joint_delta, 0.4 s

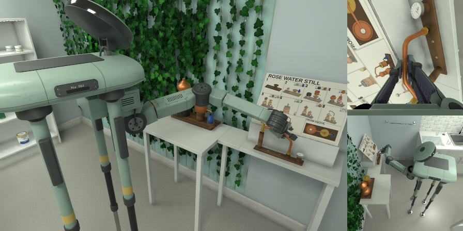R joints 10 103 106 68 124 84 15, 876 -386 138, 76 20 -62, -65 22 -72, 10. Torso joints 594. Base. Camera -147 -845 724, 53 73 -44, 81 -59 -2

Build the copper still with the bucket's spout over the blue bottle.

R500509494498494505508490 B500500500
